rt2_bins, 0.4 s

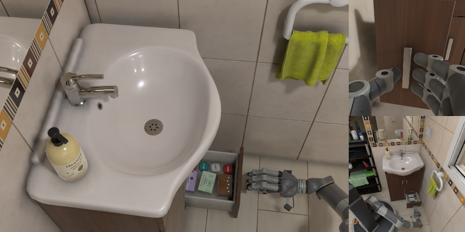R 510 -346 126, 70 70 -13, 9 9 99, 20, tips 0 -22 175, 30 21 178, 0 20 178, -30 20 178. Camera 94 256 1709, 46 -29 -84, -59 -80 -5

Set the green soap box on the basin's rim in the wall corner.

0 116 118 159 91 129 151 101 128 104 128 128 150 129 128 151 129 128 153 128
